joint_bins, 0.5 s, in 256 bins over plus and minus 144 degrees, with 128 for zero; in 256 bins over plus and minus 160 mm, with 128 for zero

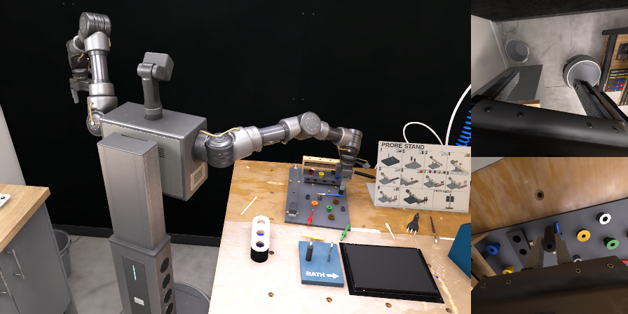R joints 97 35 140 41 53 42 79, 543 -671 68, 0 1 -100, -98 -22 0, 21. L joints 159 10 118 116 19 44 132, 308 576 344, 0 0 -100, 0 -100 0, 110. Torso joints 780. Base. Camera -1000 -755 1083, 79 32 -51, 39 -92 2

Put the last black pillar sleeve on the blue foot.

132 127 125 130 129 129 128 40 128 128 128 128 128 128 128 255 128 128 128 128
